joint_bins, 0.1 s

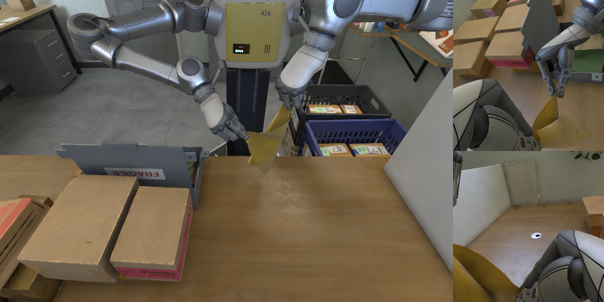R joints 73 65 -89 130 21 -38 130, 578 -41 249, -2 68 -73, 100 3 0, 0, tips 17 43 136, 18 57 136, 7 49 68, -11 47 60. L joints 91 55 -66 115 96 -78 35, 574 75 353, -26 19 -95, -65 70 31, 0, tips 18 -45 135, 18 -56 136, 7 -48 68, -11 -46 60. Torso joints 697. Base. Camera 1099 -71 682, -72 -3 -69, -3 100 -1

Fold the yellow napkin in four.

133 128 126 130 132 124 126 0 128 128 128 128 128 128 128 128 128 128 128 128 126 132 128 132 124 130 136 0 128 128 128 128 128 128 128 128 128 128 128 128 128 128 128 128
